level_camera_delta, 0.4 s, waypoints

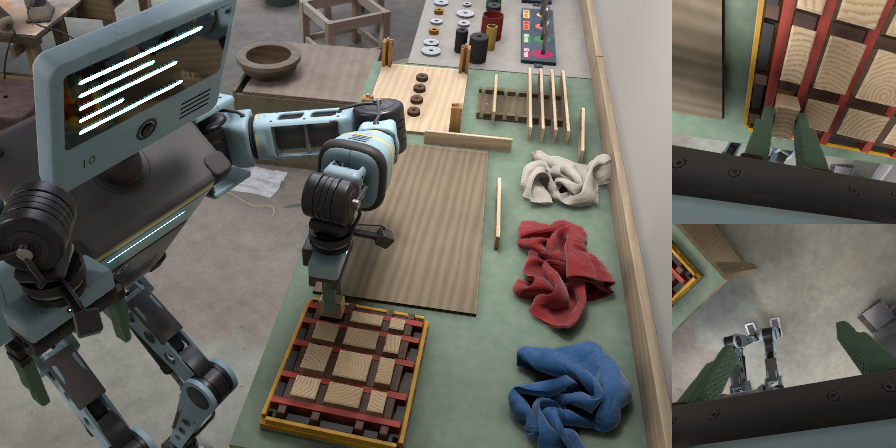R -308 658 566, 0 100 0, -60 0 -80, 110. L -11 845 862, 1 100 -1, -24 -1 -97, 23. Base. Camera 930, 0 62 78, 100 1 0

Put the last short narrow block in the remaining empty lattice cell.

R500500500 L500506500500500500477 B500500500
